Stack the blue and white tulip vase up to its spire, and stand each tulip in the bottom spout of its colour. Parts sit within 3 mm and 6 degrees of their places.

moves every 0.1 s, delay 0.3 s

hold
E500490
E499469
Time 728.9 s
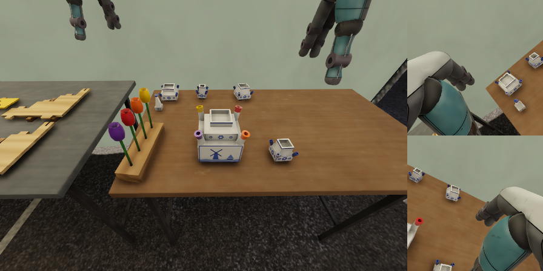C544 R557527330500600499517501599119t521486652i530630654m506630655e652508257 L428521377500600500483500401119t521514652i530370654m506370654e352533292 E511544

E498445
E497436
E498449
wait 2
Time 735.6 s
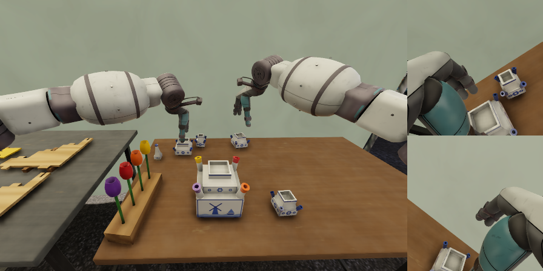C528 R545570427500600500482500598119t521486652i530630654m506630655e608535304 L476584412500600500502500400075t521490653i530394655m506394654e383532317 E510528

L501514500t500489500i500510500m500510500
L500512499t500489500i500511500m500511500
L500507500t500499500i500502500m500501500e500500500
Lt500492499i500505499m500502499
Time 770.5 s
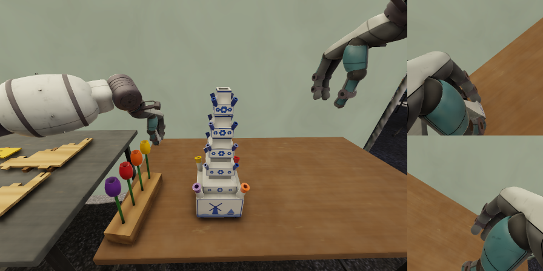C528 R581526351500600500499500600049t521523653i529593654m506593654e656520251 L450580397501600500484500401024t522463652i529419654m505419654e358534296 E510528

L514448487499520500500e507484504
L517449485499519499500e510484507
L521452482499519499500e511486508
L525454479499519499500e513484509
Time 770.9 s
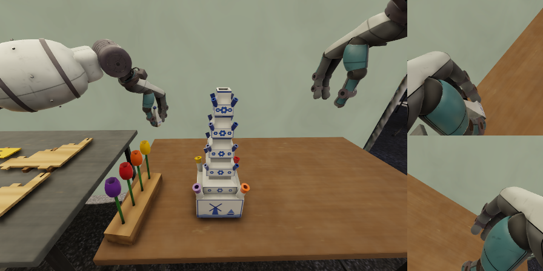C528 R581526351500600500499500600049t521523653i529593654m506593654e656520251 L454558394501600499457500410024t522463652i529419654m505419654e359528296 E510528

L528461473499520500500
L531466470499520500500
L533469468499519499500
L535471467498519499500
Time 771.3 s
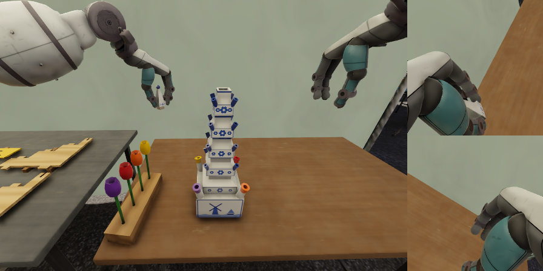C528 R581526351500600500499500600049t521523653i529593654m506593654e656519251 L462537387502600498434500425024t522463652i529419654m505419654e363521299 E510528

L535472467498519500500e520487513
L536472467499520500500e521484512
L536473466499520500500
L536475465499519499500
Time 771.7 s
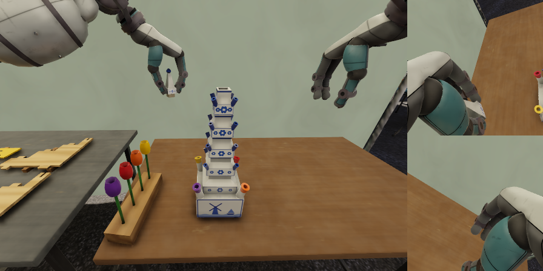C528 R581526351500600500499500600049t521523653i529593654m506593654e656519251 L476524374501600497415500447024t522463652i529419654m505419654e370517304 E510528

L537476465498519499500
L537478465498519499500e529488515
L537480465499517500500e529486513
L535484465499514500500e526488511
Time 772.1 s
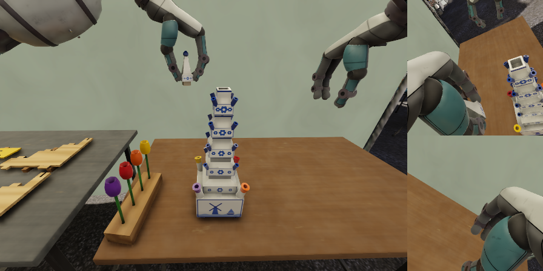C528 R581526351500600500499500600049t521523653i529593654m506593654e656519251 L490512360500600497404500472024t522463652i529419654m505419654e379511309 E510528

L530493470499509500500t501479494i500514496m501508497e520494509
L523502478499505499500e513497506
L512511489
L504514496
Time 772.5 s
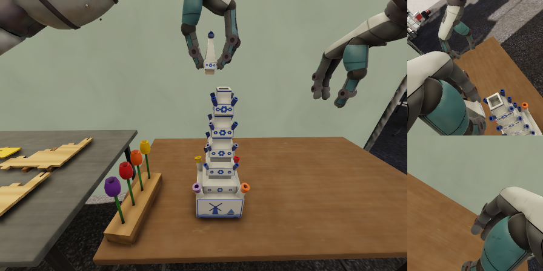C528 R581526351500600500499500600049t521523653i529593654m506593654e656519251 L505504346500600496400499497024t522463652i529419654m505419654e390506315 E510528

L500511500
hold
hold
hold
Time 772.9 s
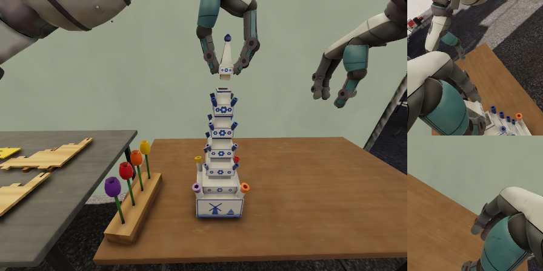C528 R581526351500600500499500600049t521523653i529593654m506593654e656519251 L512507340500600495400500501024t521464652i529419654m506419654e392507316 E510528

L499502499502499499500
L498505498504499499500
L498507498503499499500
L499508499
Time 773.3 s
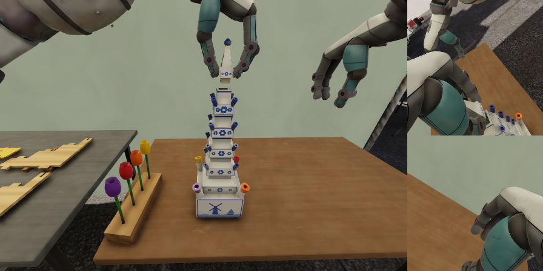C528 R581526351500600500499500600049t521523653i529593654m506593654e656519251 L512508340500600495400500501024t521464652i529419654m506419654e392508316 E510528

L500510501
L501510501t501484496i500511497m500506498
L501508500t500495499i500504499m500502499
L500504500t500499500i500501500m500501500
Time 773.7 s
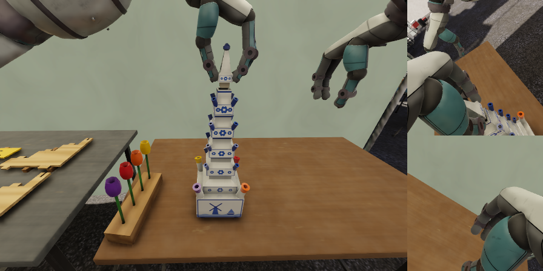C528 R581526351500600500499500600049t521523653i529593654m506593654e656520251 L511511339501600499400501500024t521464652i529419654m506419654e390509316 E510528

L500502500t500499500
Li500501500m500501500
hold
hold
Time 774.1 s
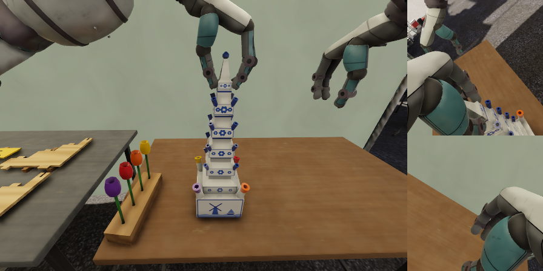C528 R581526351500600500499500600049t521523653i529593654m506593654e656519251 L512514339501600499400501500026t521465653i530419654m506418654e389511316 E510528

L500500500t500501499i500497499m500497499
L500498500t500506499i500493499m500492499
L500491500t500512500i500487500m500488500
L500483500t500512501i500489501m500490501e503489498
L500473500t500507501i500494501e506482497
L499466500
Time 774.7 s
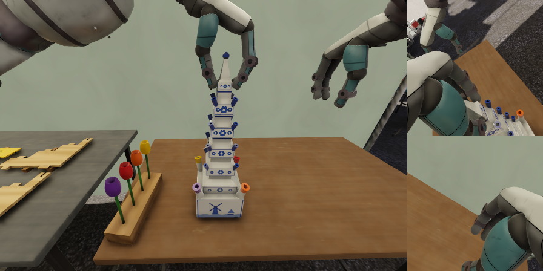C528 R581526351500600500499500600049t521523653i529593654m506593654e656519251 L512514339501600499400501500031t521467652i530415654m506415654e389511316 E510528

L498458501i500501500
L496456501
L491463503501499500500e506481495
L483477505501499501500
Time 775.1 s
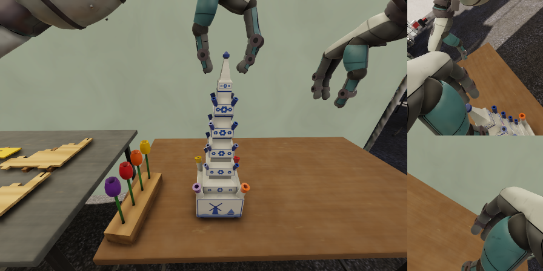C528 R581526351500600500499500600049t521523653i529593654m506593654e656519251 L511504339502600499400502500052t521478653i530405655m506405654e392505315 E510528

L474495507500499501500
L467511509500499501500
L461526511500498501500e468520490
L460533511e465521487
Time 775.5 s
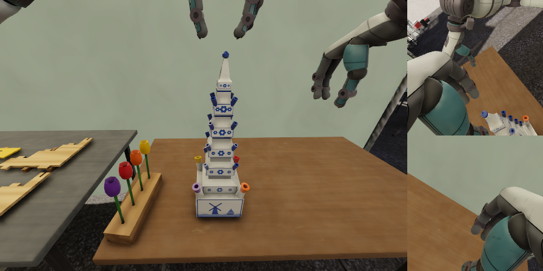C528 R581526351500600500499500600049t521523653i529593654m506593654e656519251 L507489340501600499400501499052t521478653i530406654m506405654e394498314 E510528

L460536511500499501500
L460537511500498502500
L460538512
L460538512500499502500e469523482
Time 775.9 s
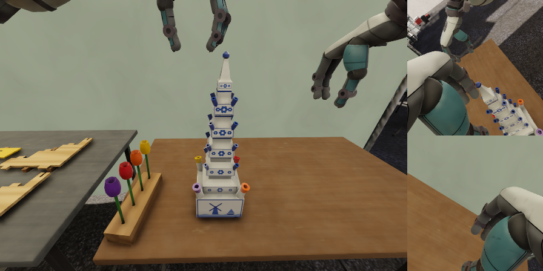C528 R581526351500600500499500600049t521523653i529593654m506593654e656519251 L493497344500600499400500497052t521478653i530406654m506405654e382505309 E510528

L461537513500498502500
L462537512
L465540512500498501500
L468544511e476521480
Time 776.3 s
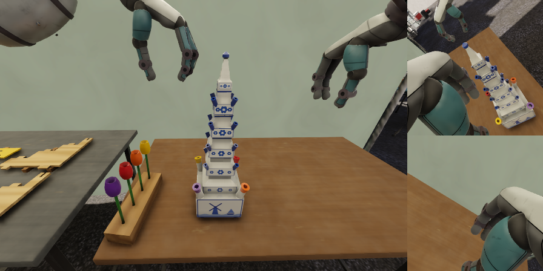C528 R581526351500600500499500600049t521523653i529593654m506593654e656519251 L478511348499600500400499495052t521478653i530406654m506405654e369516303 E510528

L473548509500499502500
L478549507500499502500
L486548504500498502500
L491543502e488513487
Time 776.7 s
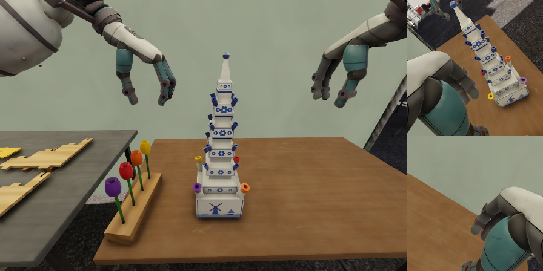C528 R581526351500600500499500600049t521523653i529593654m506593654e656520251 L462530354497600500400497492052t521478653i530406654m506405654e359526295 E510528

L495533501
L497522500
L499512500
hold
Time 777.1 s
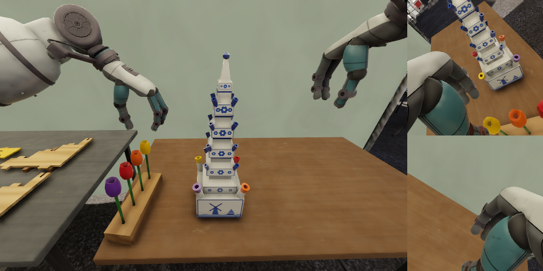C528 R581526351500600500499500600049t521523653i529593654m506593654e656520251 L455550356495600499401495490052t521478653i530406654m506405654e353534289 E510528

hold
hold
hold
L500500500
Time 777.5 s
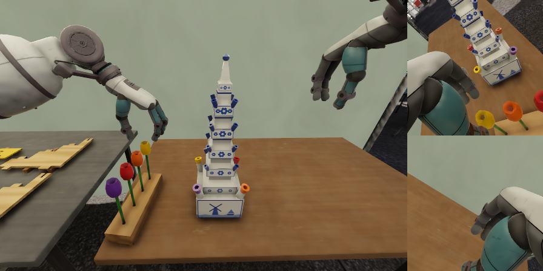C528 R581527351500600500499500600049t521523653i529593654m506593654e656520251 L454556356495600500401495490052t521478653i530406654m506405654e351536288 E510528

L500505499
L500512499501500500500
L499518499t501496500i500503500m500504500
L499521499t501493500i500507500m500507500
L499521499t500490500i500510500m500510500
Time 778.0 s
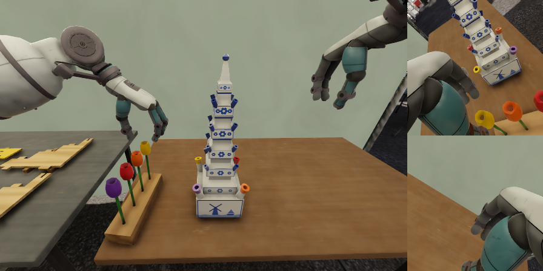C528 R581527351500600500499500600049t521523653i529593654m506593654e656520251 L454557356495600500401495490052t521478653i530406654m506405654e351536288 E510528

L499517500t500489500i500511500m500511500
L499511500t500493500i500507500m500507500
L500505500t500495498i500504499m500502499
Lt501486496i500509497m500504498
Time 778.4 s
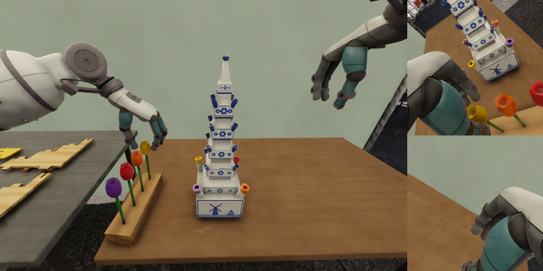C528 R581527351500600500499500600049t521523653i529593654m506593654e656520251 L454565355495600500401495490036t521470653i530414655m506414655e350539286 E510528

Lt502477493i500514496m500507497
Lt502477493i500515496m500508498
hold
Lt502478493m501508497
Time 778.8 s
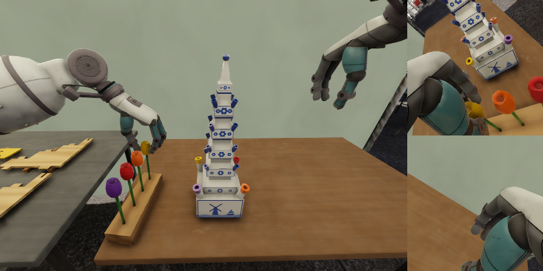C528 R581527351500600500499500600049t521523653i529593654m506593654e656520251 L453568355495600500401495490025t521464652i530420654m506418654e349540286 E510528

L500496500m501508497
L501488500
L501479500e503492504
L502474499t502479494m500507498e504490505
L505470501499500499500e506488507
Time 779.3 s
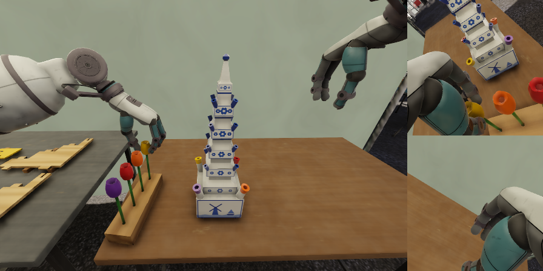C528 R581527351500600500499500600049t521523653i529593654m506593654e656520251 L453567355495600500401495490022t522463652i530421654m506420654e349540285 E510528

L511465503497500497500
L519464507495500495500t502481494i499513496
L529465511494500492500t502482494i499512496
L536466514493500491500t502483495m501506498
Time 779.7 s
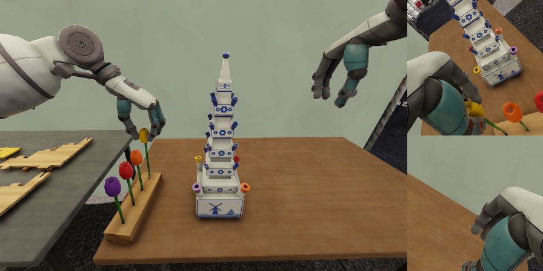C528 R581526351500600500499500600049t521523653i529593654m506593654e656520251 L455554355496600500401496490022t522463652i530421654m505420654e351536287 E510528

L539467514492500491500e528491528
L538469513492500491500e528491526
L536472512493499491500e526494523
L532479510495499493500e523495519
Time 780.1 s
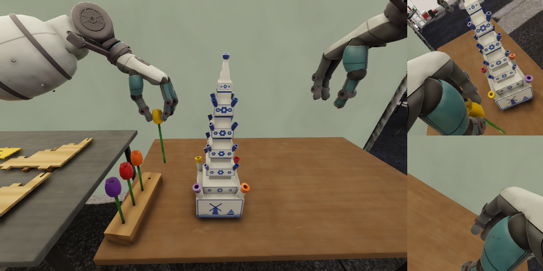C528 R581526351500600500499500600049t521523653i529593654m506593654e656519251 L467540360507599491401506490022t522463652i530421654m505420654e359532297 E510528

L526490507497499495500e516498513
L519500503498500497500
L510511499
L504511499500500499500
